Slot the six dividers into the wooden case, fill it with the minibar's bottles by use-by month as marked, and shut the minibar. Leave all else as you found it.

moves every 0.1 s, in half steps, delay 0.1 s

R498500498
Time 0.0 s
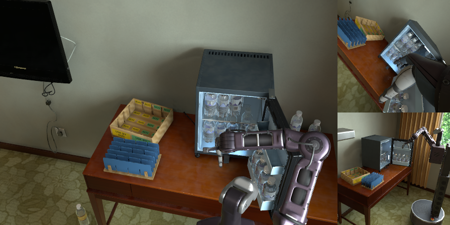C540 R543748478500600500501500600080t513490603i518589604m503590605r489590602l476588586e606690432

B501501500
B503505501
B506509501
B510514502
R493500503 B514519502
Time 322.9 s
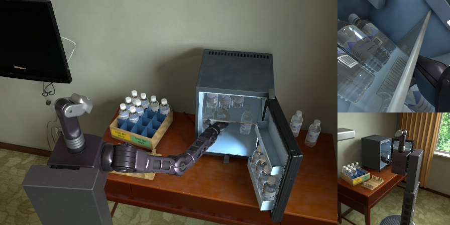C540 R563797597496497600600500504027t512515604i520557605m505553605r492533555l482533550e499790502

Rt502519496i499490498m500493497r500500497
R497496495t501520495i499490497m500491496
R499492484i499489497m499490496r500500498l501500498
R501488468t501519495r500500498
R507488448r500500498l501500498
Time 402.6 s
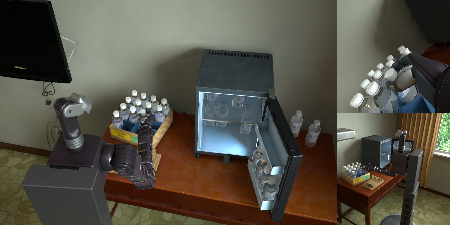C540 R457809614444514581582500557030t512518604i520562605m505560605r491536547l482535543e464809498

Rt500494500i500504500m500510500r500498505l501498503
Rm500505500r500499504l500500504
Rm501500500l500499503
Rm500498500r500500502l500500501
R500498498l500500501
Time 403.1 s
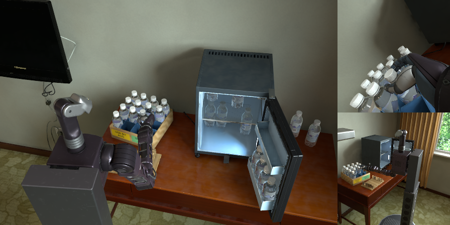C540 R457809613444515581582500557042t512512604i520566605m506567605r491534552l482533547e464809498

R503490492r500500502l500500501
R507482485e522500490
R509470481r500500502l501500501
R514460476l501500501
R522448463500502500500
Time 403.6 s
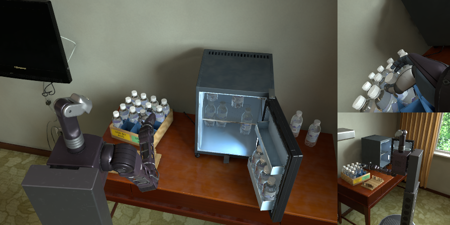C540 R460802609444515581582500557042t512512604i520566605m505567605r491534555l482533549e469809495

R535442447502504500500l500500501
R550466431504508501500
R562498421504514501500
R567518416506518501500
R567526416506518501500e497512410
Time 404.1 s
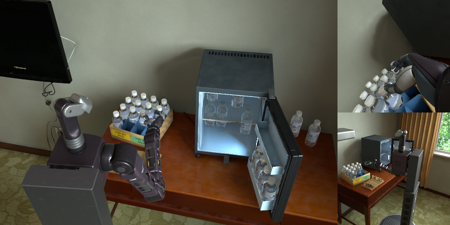C540 R473798592452512587587499549042t512512604i520566605m505567605r491534555l482533550e475812479

R569530416506518501500
R569528416506518503500
R569528416506518503500
R567528418506518501500
R567530416506518501500
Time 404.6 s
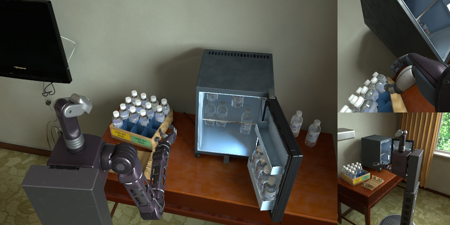C540 R494806569467507594594498533042t512512604i520566605m505567605r491534555l482533550e472812457

R569530416506520503500
R569528418506518503500
R567528418506518503500
R567530418506518501500
R561526425506518501500
